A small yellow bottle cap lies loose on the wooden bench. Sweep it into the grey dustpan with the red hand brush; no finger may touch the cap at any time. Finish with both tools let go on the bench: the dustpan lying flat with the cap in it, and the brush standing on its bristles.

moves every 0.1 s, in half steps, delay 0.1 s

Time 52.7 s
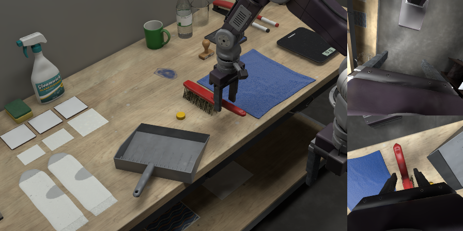C540 R522748547495600505424500435056e556629521 L565686399500600500566500425110e627609408

R500520500
R500508500
R503502499
hold
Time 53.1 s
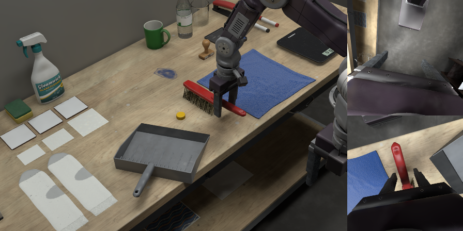C540 R522753547495600505424499435056e555632522 L565686399500600500566500425110e627609408

R503498499500500500460
R501498498500500500460
R501498498500500500460
R501498498500500500479
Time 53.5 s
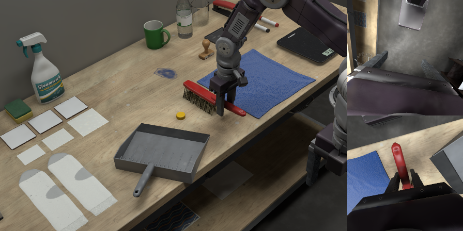C540 R522753547495600505424500435022e555632522 L565686399500600500566500425110e627609408

hold
hold
hold
hold
R502492501500498500500
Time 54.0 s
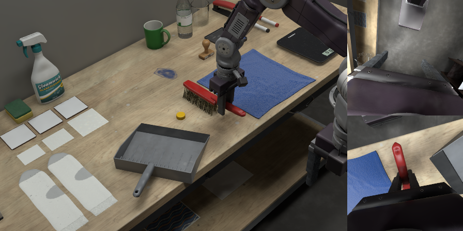C540 R522753547495600505424500435022e555632522 L565686399500600500566500425110e627609408

R500486504500494500500
R494482511502484501500
R492482516502472501500
R490484519502466501500
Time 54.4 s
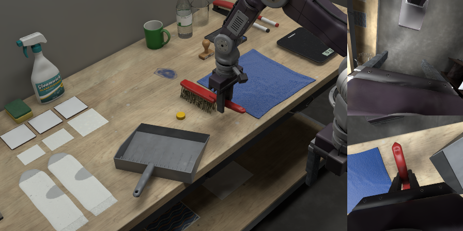C540 R521750549495600504433500426022e555631522 L565686399500600500566500425110e627609408

R487492520501466503500
R487498520503466504500
R487502520504466502500
R488506519504468502500
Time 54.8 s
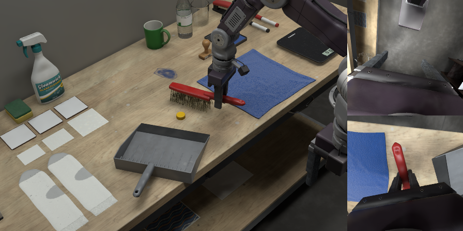C540 R518750554494600503457500410022e555634524 L565686399500600500566500425110e627609408

R492508516502470501500
R494508511501480503500
R497504505501490503500
R499500502
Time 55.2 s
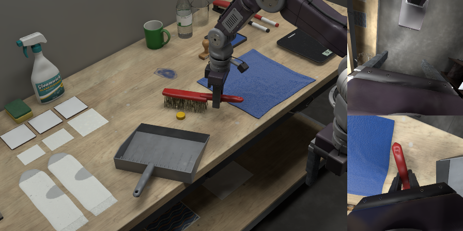C540 R517752556493600502468500405022e554637526 L565686399500600500566500425110e627609408

hold
hold
hold
R495496479
R487498455
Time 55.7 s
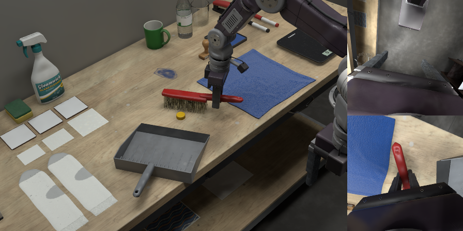C540 R516752554493600502468500405022e554637526 L565686399500600500566500425110e627609408

R476498424
R469496400
R466492387
R465490387
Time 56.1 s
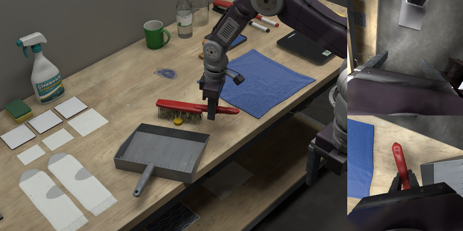C540 R510752536494600503468501405022e549633515 L565686398500600500566500425110e627609408

R464490388
R466492392
R474494416
R486498445
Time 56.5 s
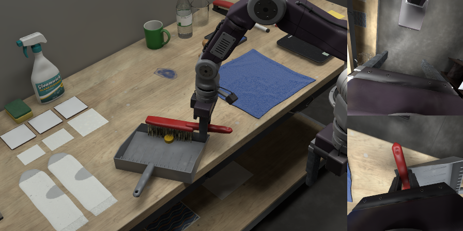C540 R503751515493600503468501405022e545632502 L565686398500600500566500425110e627609409

R492498476
R498496495498500504500
hold
hold
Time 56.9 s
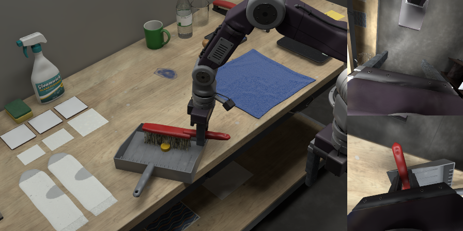C540 R502751512493600502468499405022e544632501 L565686399500600500566500425110e627609409

hold
R506486505502502501500
R513478518502504501500
R525474538499512502500
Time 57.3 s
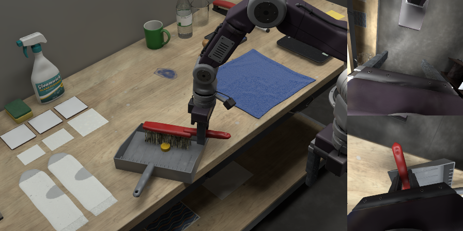C540 R503749514493600502466500406022e545631501 L564686398500600500566500425110e627609408

R536474555499520502500
R542480567502526501500
R542488570502528501500
R542496570502528501500
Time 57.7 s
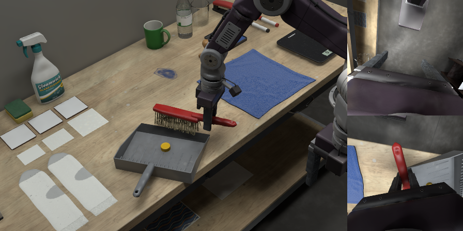C540 R511746528493600503449499414022e551627509 L565686399500600500566500425110e627609408

R542498570502528501500
R542500570502528501500
R542502567502528501500
R537510558502528501500
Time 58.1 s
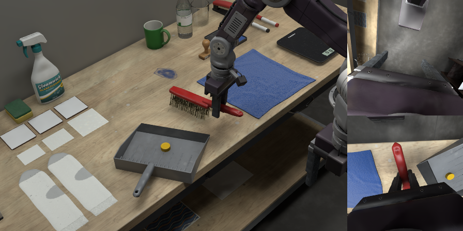C540 R519747540494600504434499425022e555627517 L565686399500600500566500425110e627609408

R529518544503524499500
R516522526503518499500
R506522510502510501500
R502516501
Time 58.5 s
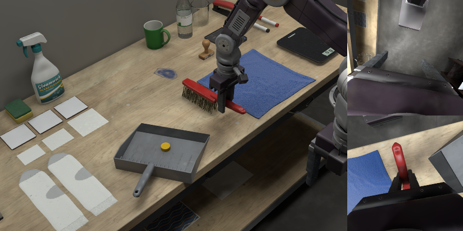C540 R522752547495600505425499434022e555631522 L565686399500600500566500425110e627609408

R503508499
R503502499
R503500499
hold
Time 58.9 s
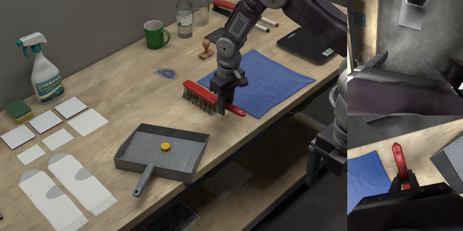C540 R522753547494600505425499434022e555632522 L565686398500600500566500425110e627609408

hold
R501502498499502497510
R503502499501502498508
R503502499500500500500
hold
